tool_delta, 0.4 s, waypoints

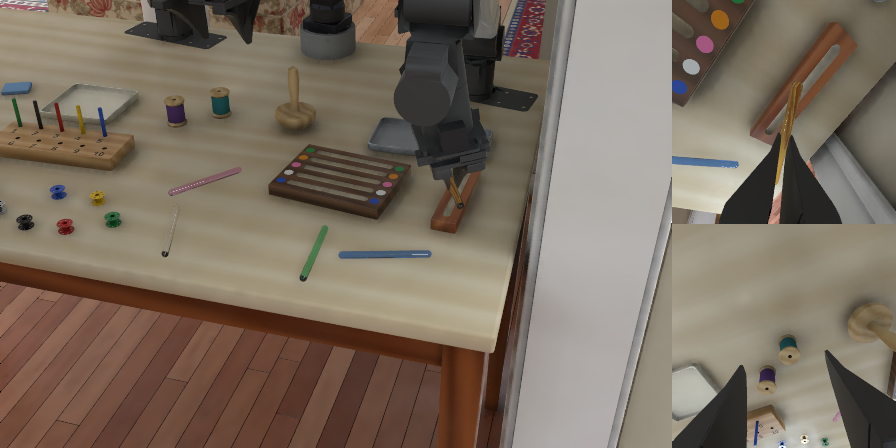R -177 470 1222, 1 100 -10, 90 -5 -43, 75. L 131 529 877, 19 98 -3, 98 -19 8, 8. Camera 1366, -1 56 83, 100 2 0

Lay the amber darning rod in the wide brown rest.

R500500500 L554447477508505448492
